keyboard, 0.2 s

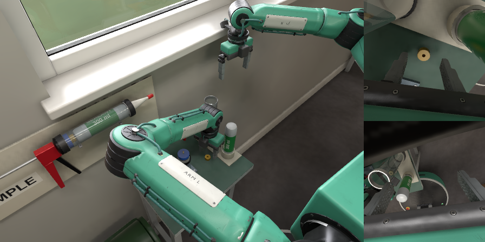R 170 525 773, 0 100 0, 83 0 55, 110. L 68 798 599, 1 100 1, 77 0 -64, 56. Base. Camera 844, -4 71 70, 100 5 0

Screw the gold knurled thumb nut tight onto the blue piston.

L> a1 f14
